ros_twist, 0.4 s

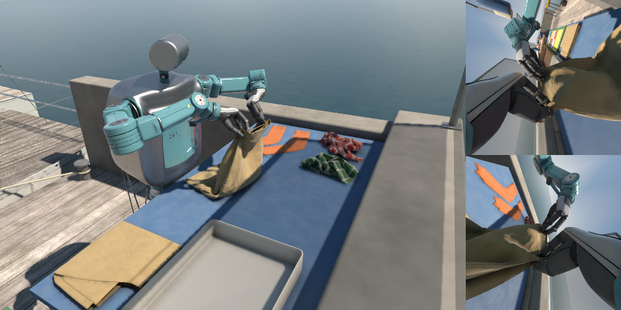R 474 9 258, 56 21 -80, 2 96 27, 1, tips 15 36 125, 21 51 126, 3 52 126. L 473 147 258, 57 -20 -80, -4 96 -27, 0, tips 15 -34 125, 21 -48 125, 4 -48 126. Base. Camera 1093 -951 752, -51 73 -46, 83 56 -3

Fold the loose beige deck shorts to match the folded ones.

right_twist: {linear: {x: 0.079, y: -0.011, z: -0.091}, angular: {x: 0.01, y: 0.07, z: -0.07}}
right_gripper: {position: 0.000}
right_thumb: {thumb_x: 0.000, thumb_y: 0.000, thumb_z: 0.000}
right_index: {index_x: 0.000, index_y: 0.000, index_z: 0.000}
right_middle: {middle_x: 0.000, middle_y: 0.000, middle_z: 0.000}
left_twist: {linear: {x: 0.088, y: -0.011, z: -0.091}, angular: {x: 0.00, y: 0.08, z: -0.09}}
left_gripper: {position: 0.000}
left_thumb: {thumb_x: 0.000, thumb_y: 0.000, thumb_z: 0.000}
left_index: {index_x: 0.000, index_y: 0.000, index_z: 0.000}
left_middle: {middle_x: 0.000, middle_y: 0.000, middle_z: 0.000}
cmd_vel: {linear: {x: 0.000, y: 0.000}, angular: {z: 0.000}}
